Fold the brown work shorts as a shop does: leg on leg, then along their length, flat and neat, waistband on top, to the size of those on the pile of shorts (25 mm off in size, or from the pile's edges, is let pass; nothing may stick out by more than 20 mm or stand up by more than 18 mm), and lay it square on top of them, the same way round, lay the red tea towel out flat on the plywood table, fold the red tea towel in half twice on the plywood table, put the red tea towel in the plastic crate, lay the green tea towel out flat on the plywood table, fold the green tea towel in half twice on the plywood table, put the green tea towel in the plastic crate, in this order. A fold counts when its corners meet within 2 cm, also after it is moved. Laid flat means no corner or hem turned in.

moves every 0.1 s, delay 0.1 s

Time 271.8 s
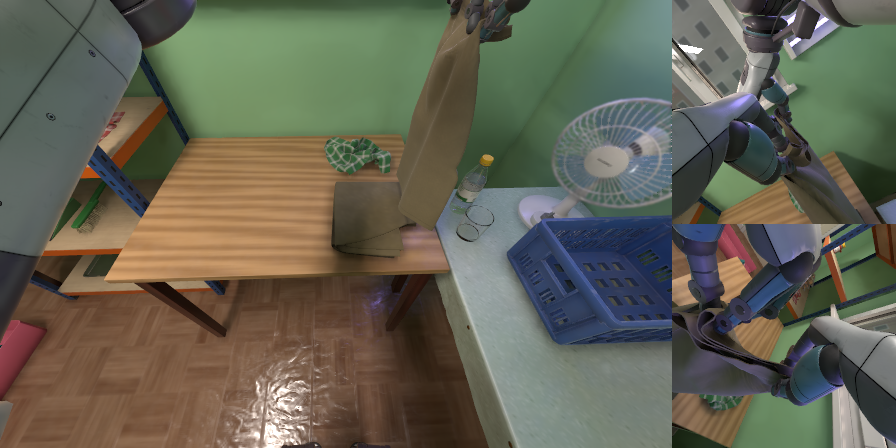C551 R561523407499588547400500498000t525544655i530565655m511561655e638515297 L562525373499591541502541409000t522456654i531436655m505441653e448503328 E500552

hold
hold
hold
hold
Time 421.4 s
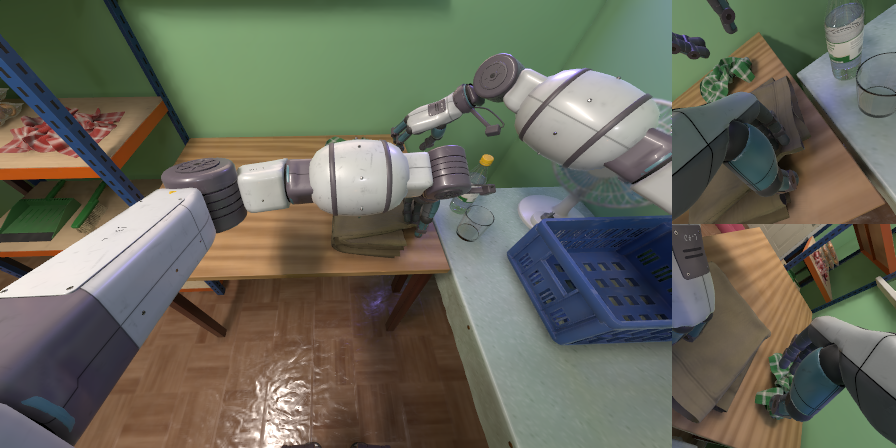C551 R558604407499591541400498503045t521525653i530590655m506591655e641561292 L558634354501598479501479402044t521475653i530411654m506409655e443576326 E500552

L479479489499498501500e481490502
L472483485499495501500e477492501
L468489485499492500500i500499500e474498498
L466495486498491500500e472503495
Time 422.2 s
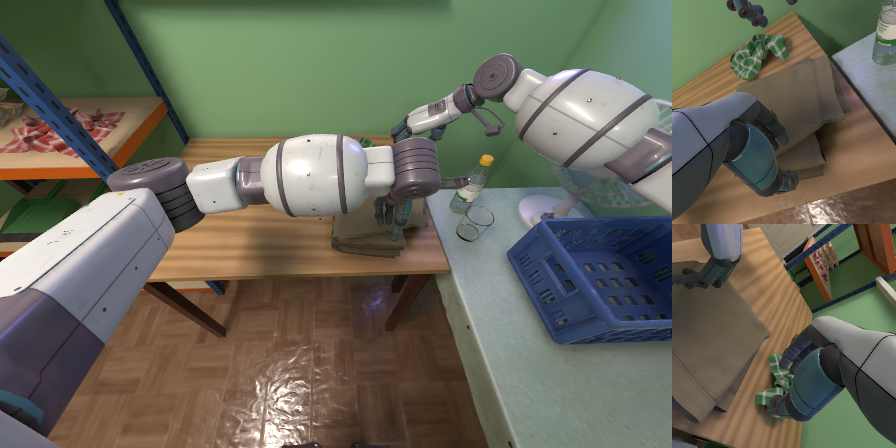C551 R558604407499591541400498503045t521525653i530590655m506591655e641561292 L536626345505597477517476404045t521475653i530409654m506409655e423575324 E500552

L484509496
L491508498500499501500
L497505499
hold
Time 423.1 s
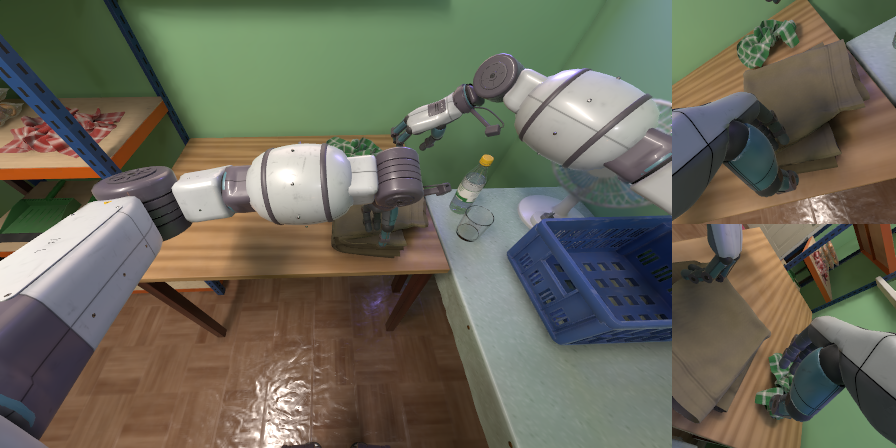C551 R558604407499591541400498503047t521524653i530591655m506592655e641561292 L529629343505597476520476405046t521475653i530409654m506408655e416577321 E500552

R487510494495501501500t500489500i500511500m500510500 L486489498503506500500t500511500i500489500m500490500
R486512493494501501500t500489500i500511500m500511500 L484488498504507500500t500511500i500489500m500489500e479488498
R487511494494501501500t500489500i500511500m500511500 L483488498504507500500t500511500i500490500m500489500e478487497
R489512494494501501500t500489500i500511500m500511500 L482490499504507500500t500509500i500491500m500491500
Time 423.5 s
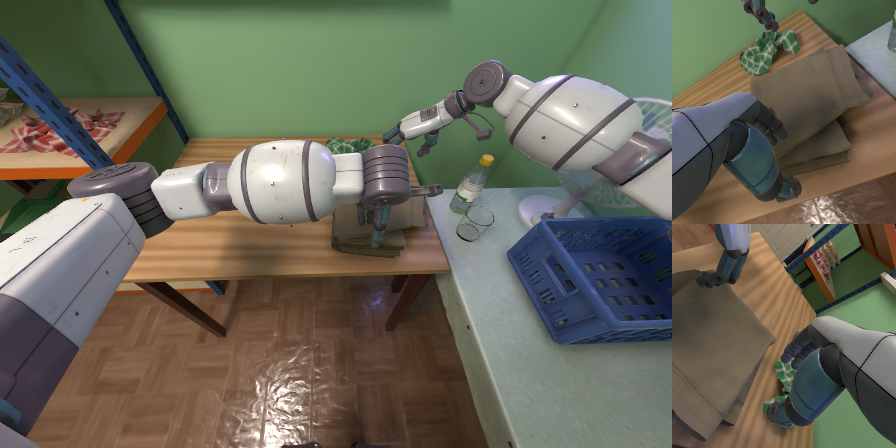C551 R553608404498594534400497504072t521512653i530605655m506605655e639562294 L524625343503598481512481403072t521488654i530395655m506396655e410574320 E500552

R489511494495500501500t500488500i500511500m500510500 L483490499504506500500
R489512493494500501500t500488500i500510500m500510500 L483491500504506501500
R490511494494500501500t500489500i500510500m500511500 L483492500504507501500
R492511495494501501500t501490499i500509499m500511500 L483493501504507500500t500501500
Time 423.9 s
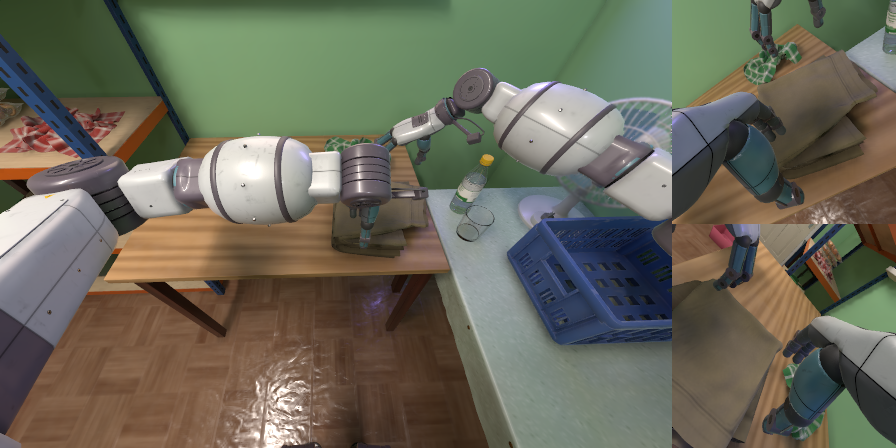C551 R549613401497596527400496505102t521497653i530620655m506619655e637564296 L517621343501599487503487401089t521497654i530387655m506387655e401570318 E500552

R493511495495501501500t501493499i500506499m500508500 L482494501504507500500
R494510494496500501500i500503499 L482494502504508499500e474490489
R495510494496500501500 L482496502504508499500
R495509495496500500500 L481496502504508499500
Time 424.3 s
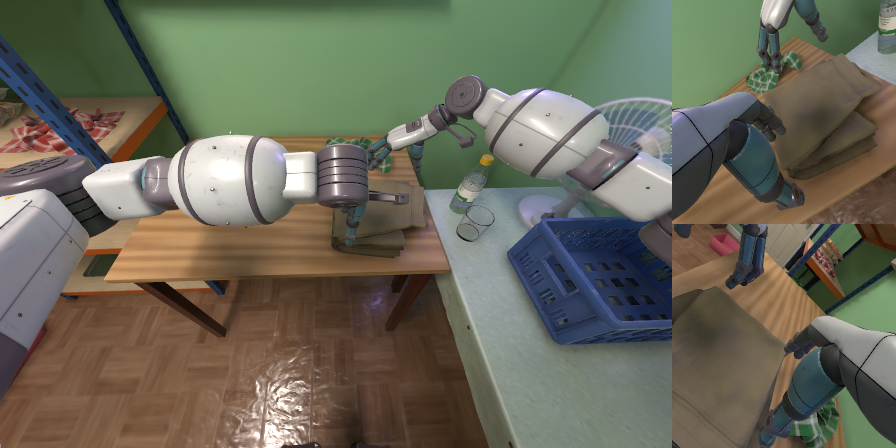C551 R546617399496598520400495506119t522486652i530629654m506630655e635566297 L510618343500600493492493401090t521498654i530387655m506387655e391567314 E500552

R494509495496500500500 L481496502503509499500
R494509495497500500500e498499502 L480495503503509498500
R495510495497501500500e498500502 L481496503504509498500
R496508495497501500500 L481496502504509498500
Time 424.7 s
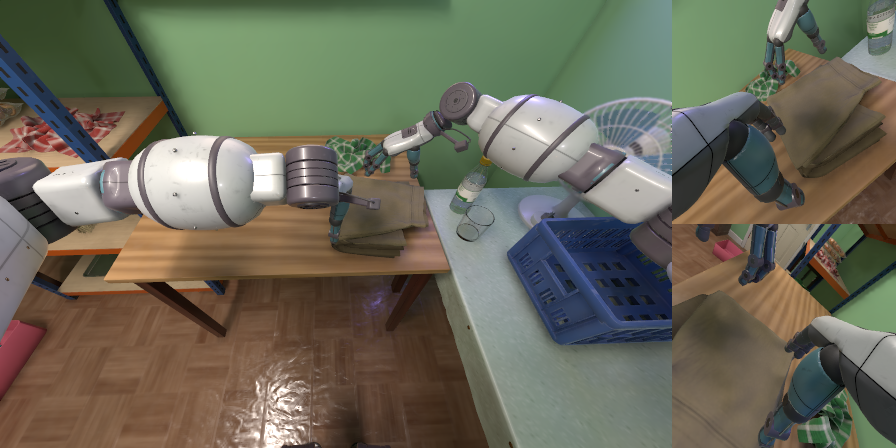C551 R543621396496599514400495506119t522486652i530630654m506630655e633568298 L502617344501600498480498402090t521498654i530387655m506387655e380564307 E500552

R496509495496500500500 L481497502504508499500
R496509496497500500500 L480496503504508499500
R496509496497500500500 L480497503504509499500e474491478
R496509496497500500500 L480498503503509498500e473490477
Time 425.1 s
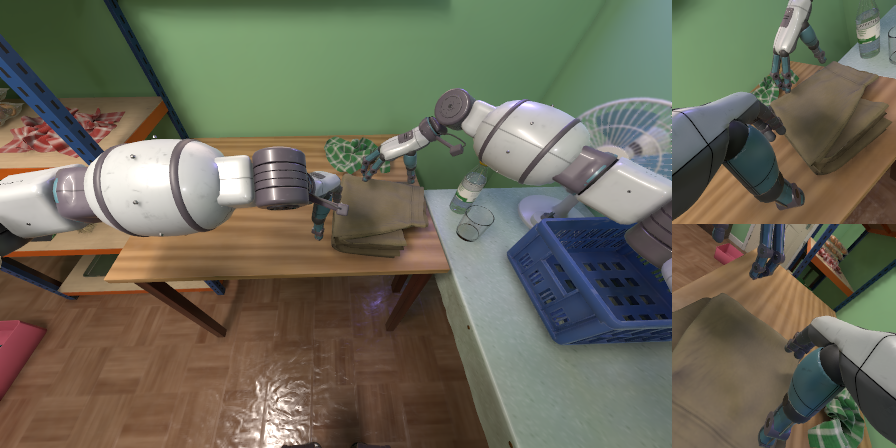C551 R542625394496599510400495507119t522486652i530630654m506630655e632569299 L494615346502600504468504405090t521498654i530387655m506387655e369562299 E500552

R496508496496500500500 L480498503503509498500
R497509496496500499500 L480499503504508498500
R498507497497500499500 L480498504504508498500
R499507497497500500500 L481499503503508499500
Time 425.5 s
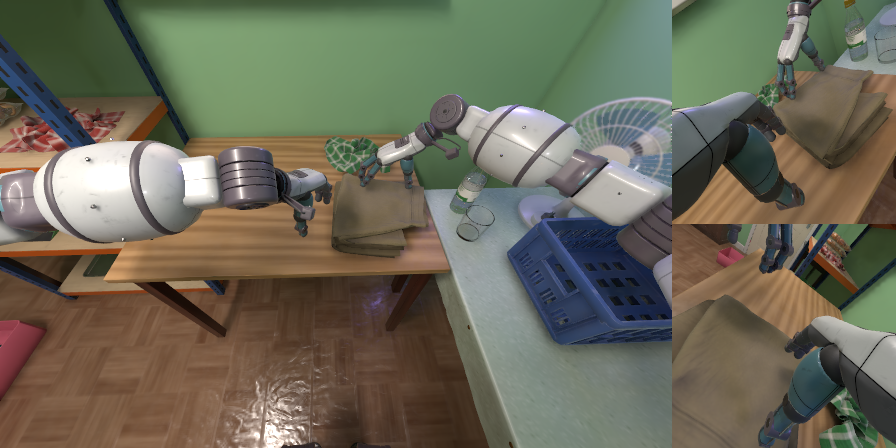C551 R540628392496600505400496507119t522486652i530630654m506630655e631570299 L486614347505599509457510410090t521498654i530387655m506387655e359558289 E500552

R499507496497501500500 L482499504503507499500
L486500503503506499500
R499503498498500500500 L490500502502504499500
L495500501
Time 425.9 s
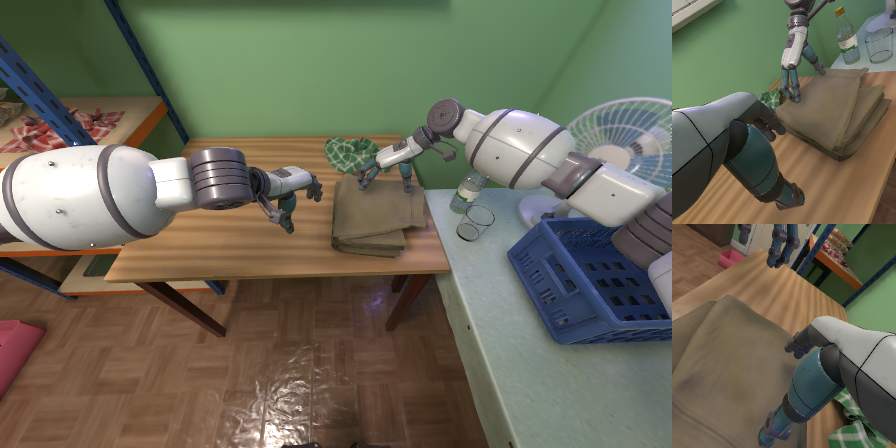C551 R540631391496600501400496508119t522486652i530630654m506630655e630571300 L479614349508599513448515416090t521498654i530387655m506387655e352556281 E500552

hold
hold
hold
R500500500
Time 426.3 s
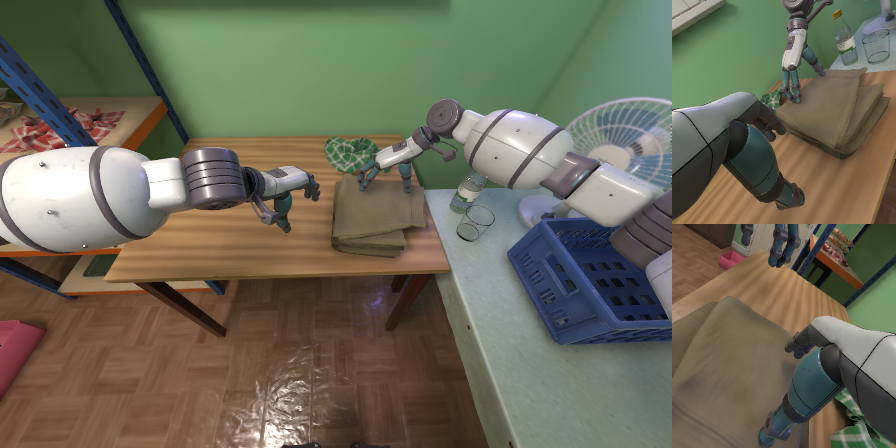C551 R540631390496600500400496508119t522486652i530630654m506630655e630571300 L478614349509599513447516417090t521498654i530387655m506387655e350556279 E500552

R500502500
R500503500
R500504500
R500503501
R500504500
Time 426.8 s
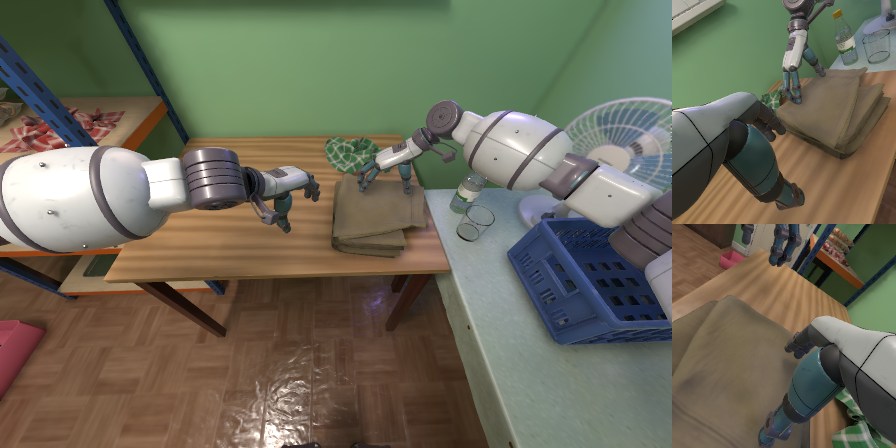C551 R540632390496600500400496508119t522486652i530630654m506630655e629572300 L478614349509599513447516417090t521498654i530387655m506387655e350556279 E500552

R500504500
R500504500
R500503500
R500503500
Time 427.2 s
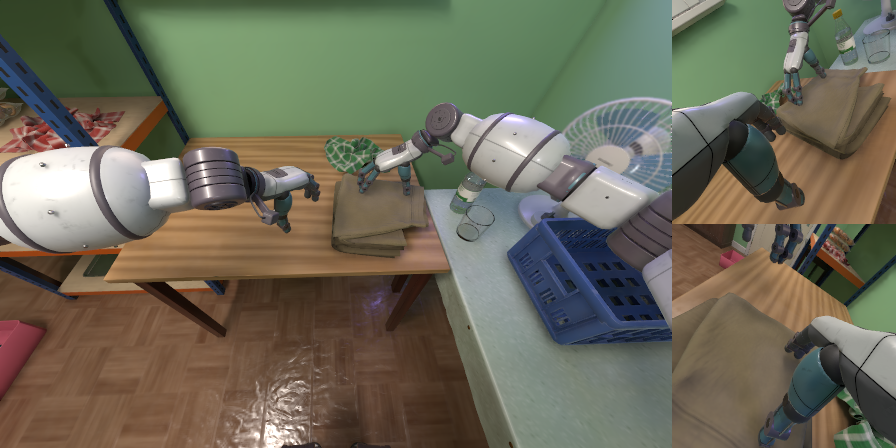C551 R540634391496600500400496508119t522486652i530630654m506630655e629572300 L478614349508599513447516417090t521498654i530387655m506387655e350556279 E500552

R500504500
R500504500
R500504500
R500504500
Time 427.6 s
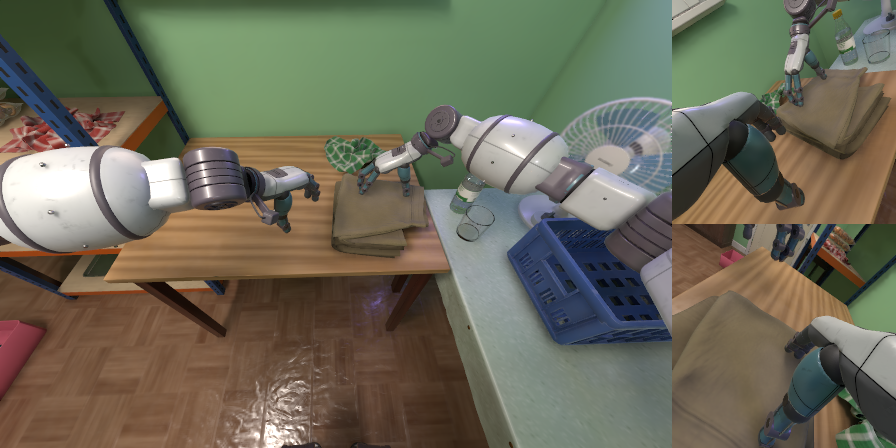C551 R540635391496600500400496508119t522486652i530630654m506630655e629573300 L478614349508599513447516417090t521498654i530387655m506387655e350556279 E500552

R500504500
R500504500
R500503500
R500503500e501498499
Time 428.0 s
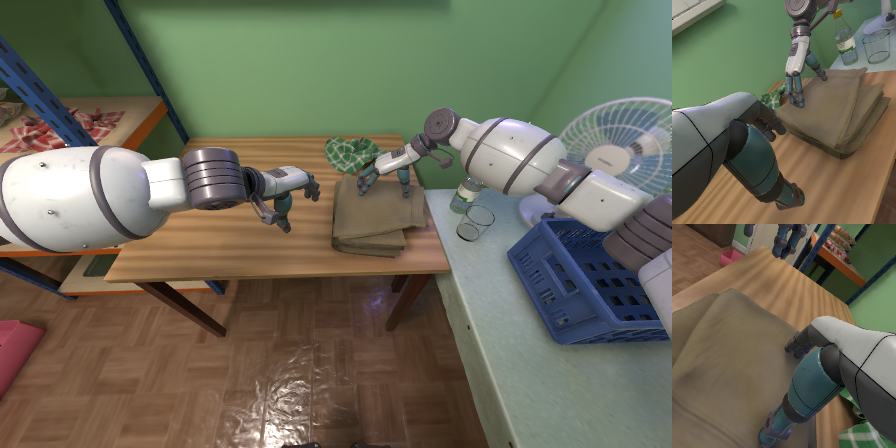C551 R540637391496600500400496508119t522486652i530630654m506630655e629574300 L478614349508599513447516417090t521498654i530387655m506387655e350556279 E500552

R500503500
R500504500
R500505499
R500504500
